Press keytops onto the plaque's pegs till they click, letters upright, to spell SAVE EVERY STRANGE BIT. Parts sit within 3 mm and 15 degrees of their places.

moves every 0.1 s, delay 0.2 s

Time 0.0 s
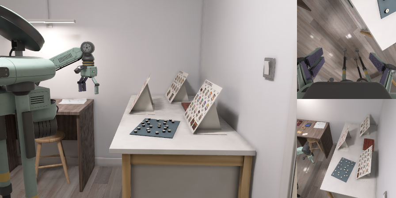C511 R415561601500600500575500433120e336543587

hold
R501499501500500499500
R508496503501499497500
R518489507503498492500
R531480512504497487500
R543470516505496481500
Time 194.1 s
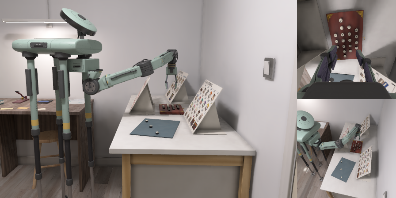C511 R541570735500600500599500488055e492531663

hold
hold
hold
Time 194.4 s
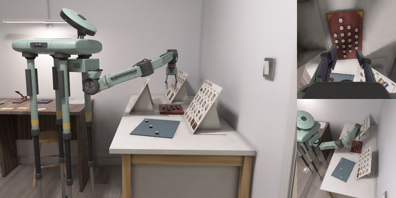C511 R541570735500600500599500488055e492531663

done
